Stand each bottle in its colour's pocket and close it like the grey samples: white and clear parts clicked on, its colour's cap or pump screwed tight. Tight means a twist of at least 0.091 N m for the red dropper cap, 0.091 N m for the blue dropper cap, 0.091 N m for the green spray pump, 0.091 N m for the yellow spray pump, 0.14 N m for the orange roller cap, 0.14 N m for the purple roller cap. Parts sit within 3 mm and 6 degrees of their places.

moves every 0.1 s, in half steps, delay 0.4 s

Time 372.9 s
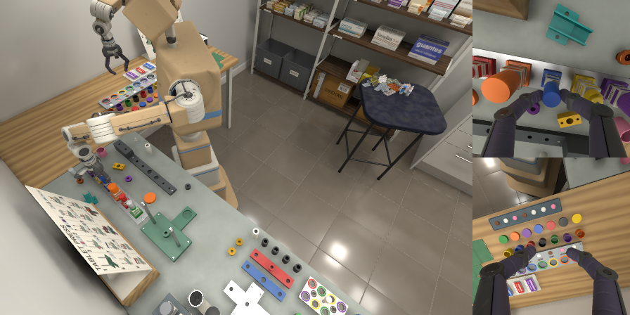C553 R349694544500600500416500446045t500469646i500530646e368616593 L352748404500600500415500553019t500518645i500483646e398648393

L502494498500554500500t500499500i500501500
Lt500502500i500498500
L504496499t500503500i500497500
L504498499502472502500
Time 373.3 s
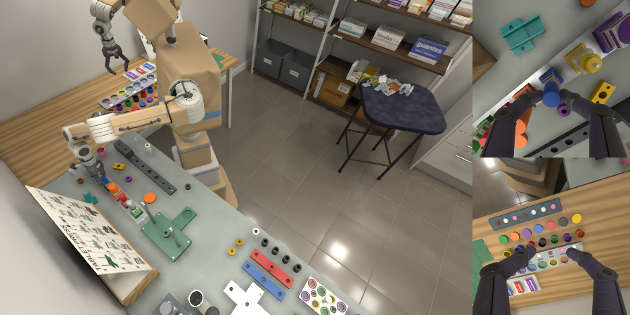C553 R349694544500600500416500446045t500469646i500530646e368616593 L352748404500600500486500599019t500518645i500483646e397648393

L504498499500426502500
L504498499500390500500i500498500
L504496499500378500500t500501500i500498500
L504498499500378500500i500498500
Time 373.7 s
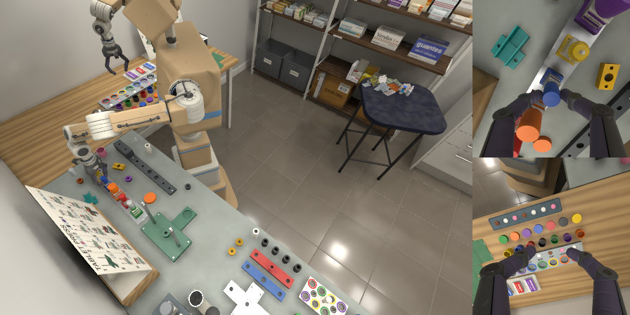C553 R349694544500600500416500446045t500469646i500530646e368616593 L352748404500600500509500600025t500521646i500480646e397646393

L504498499500378500500t500502500
L504498499500376500500i500499500
L506498499500378500500
L506498499500378500500
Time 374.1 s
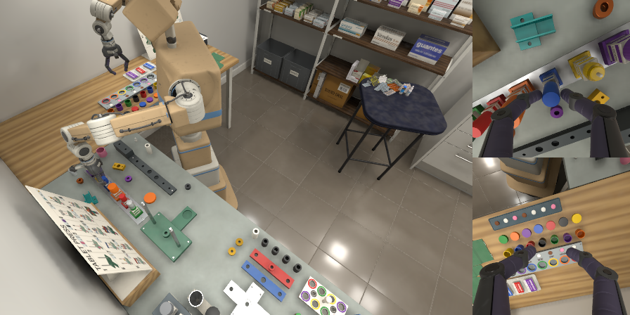C553 R349694544500600500416500446045t500469646i500530646e368616593 L351748404500600500447500585027t500522646i500479646e398650392

L504496499500376500500i500499500
L504496499500376500500e500510510
L506498499500378500500
L504498501500378500500
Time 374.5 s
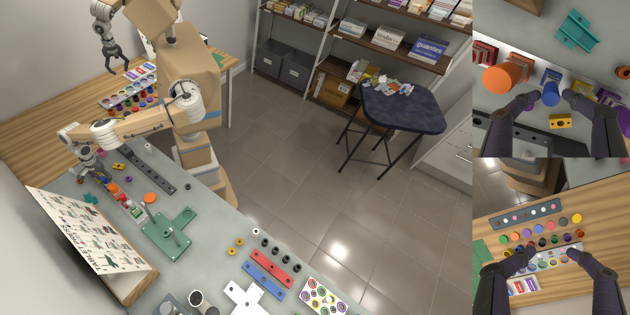C553 R349694544500600500416500446045t500469646i500530646e368616593 L351748404500600500401500515030t500524646i500477646e399654392

L504498499500376500500
L504496499500374500500
L506496499500374500500
L506498499500376500500
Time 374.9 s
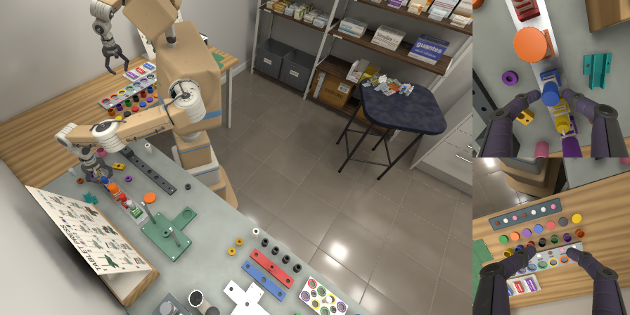C553 R349694544500600500416500446045t500469646i500530646e368616593 L351748404500600500425500434031t500524646i500476646e399657392

L504498499500378500500
L506498499500400500500
L506496499500446500500
hold
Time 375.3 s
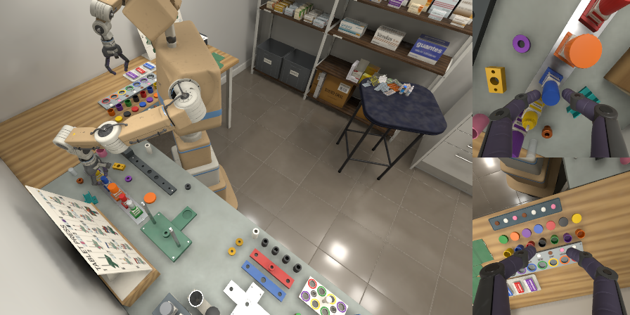C553 R349694544500600500416500446045t500469646i500530646e368616593 L351748404500600500504500400031t500524646i500476646e400660393

hold
hold
hold
hold
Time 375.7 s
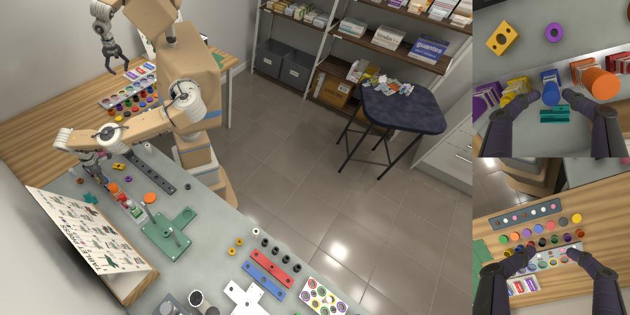C553 R349694544500600500416500446045t500469646i500530646e368616593 L351748404500600500564500423031t500524646i500476646e400662393

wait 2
L506496501500452500500
L506496501500402500500
L506498499500378500500
L506498499500384502500
L506498499500426502500
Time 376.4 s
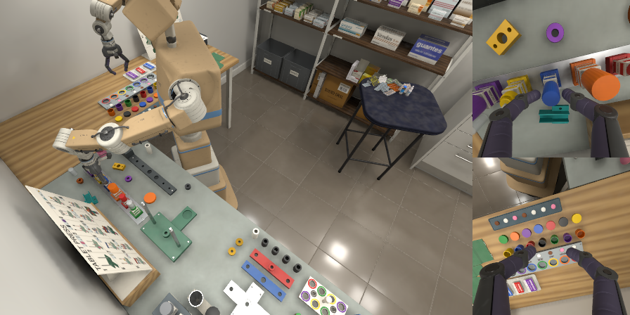C553 R349694544500600500416500446045t500469646i500530646e368616593 L351748404500600500564500423031t500524646i500476646e400662393

L504496499500468500500
hold
hold
L504498499t500496500i500504500
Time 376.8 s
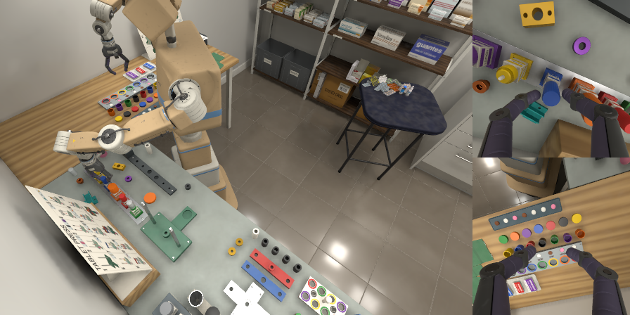C553 R349694544500600500416500446045t500469646i500530646e368616593 L352748404500600500599500486031t500524646i500476646e401664393

L504500499
Li500504500
L504498501500508500500t500496500i500504500
L504496499500548500500t500496500i500504500
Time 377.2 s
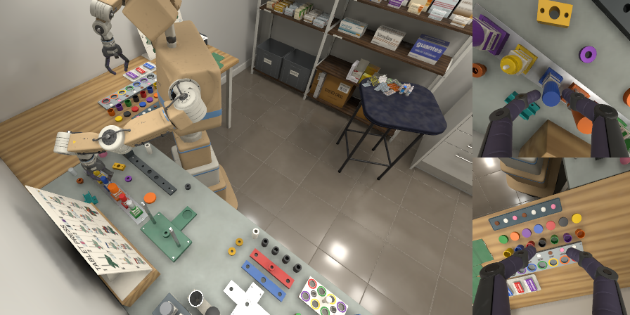C553 R349694544500600500416500446045t500469646i500530646e368616593 L352748404500600500600500500031t500524646i500476646e401664394

L504496499500594502500t500501500i500501500
L506496499500620502500t500494498i500511496
L506498499500622500500t500487495i500521491
L506498499500622498500t500481492i500528487
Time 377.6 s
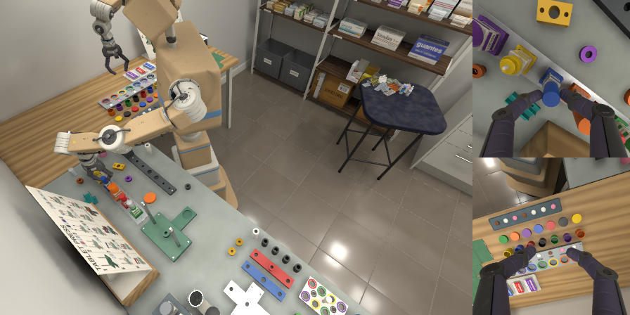C553 R349694544500600500416500446045t500469646i500530646e368616593 L351748404500600500600500498024t500520646i500480646e401664394

L504496499500624500500i500526488
L504496499502624500500t500481492i500526488e494480501
L504496499500624500500
L504496499500624500500
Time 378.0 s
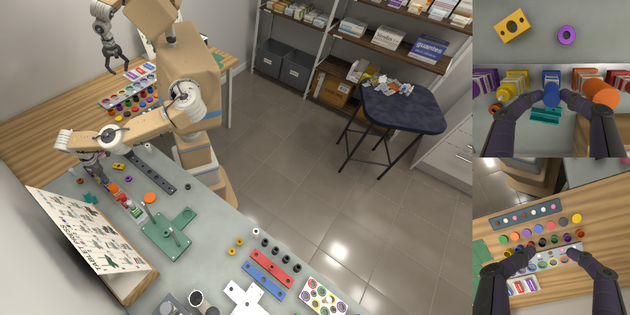C553 R349694544500600500416500446045t500469646i500530646e368616593 L351748404500600500572500431021t500519646i500482646e401663393

L504498501500624500500
L506498499500624500500
L504496499500624500500
L504496499500622500500
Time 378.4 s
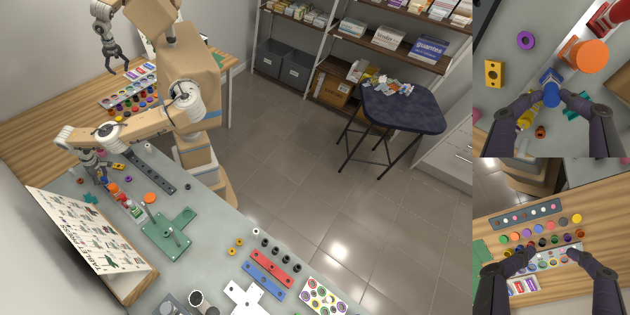C553 R349694544500600500416500446045t500469646i500530646e368616593 L351748404500600500494500400019t500518645i500483646e400660393

L504496499502624500500
L506498499502624500500
L504498499500626502500
L504498499500624502500
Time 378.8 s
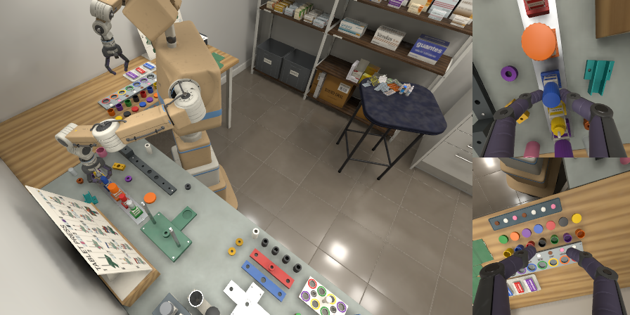C553 R349694544500600500416500446045t500469646i500530646e368616593 L351748404500600500419500441019t500518645i500483646e399657393

L504496499500624500500
L504496499500622500500
L504498501500622500500e498486510
L504498499500626500500e498492508
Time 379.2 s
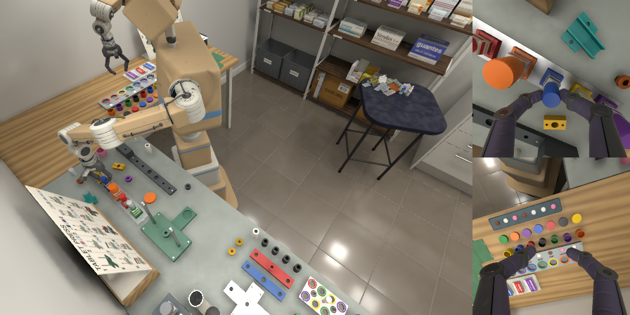C553 R349694544500600500416500446045t500469646i500530646e368616593 L351749404500600500403500523019t500518645i500483646e398653392

L504496499500618500500t500486495i500520492
L504496499502574500500t500495498i500507498
L504496499t500501500i500499500
Lt500503500i500497500
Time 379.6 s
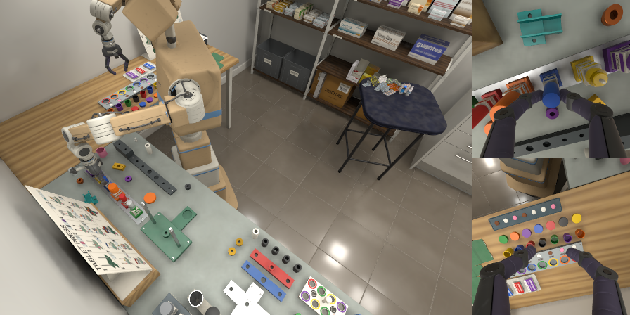C553 R349694544500600500416500446045t500469646i500530646e368616593 L352749404500600500455500589019t500518645i500483646e397649393

L502496498500492500500t500503500i500497500
L502496498500452500500
L504496501500408500500
L504498499500380500500t500501500i500498500
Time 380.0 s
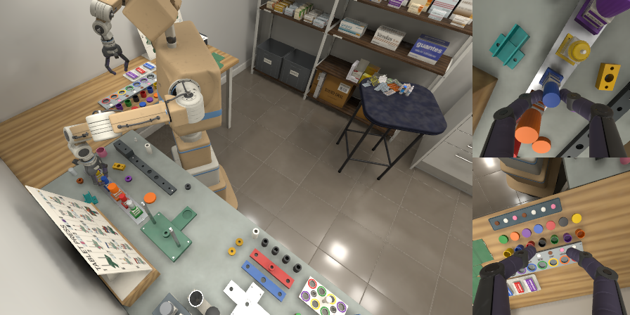C553 R349694544500600500416500446045t500469646i500530646e368616593 L352748404500600500509500600022t500520646i500481646e397647393

L504498499500376500500t500501500
L504498499500378500500t500501500
L504498499498378500500t500501500
L506498499498378500500i500499500
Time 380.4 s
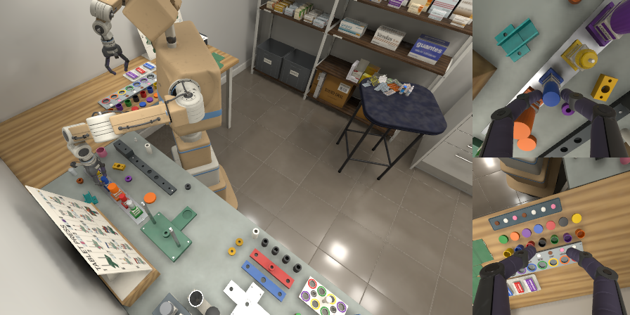C553 R349694544500600500416500446045t500469646i500530646e368616593 L351748404500600500478500598027t500522646i500479646e397648393

L506496499500378500500
L504496499500376500500
L504498499500378500500
L506498501500376500500
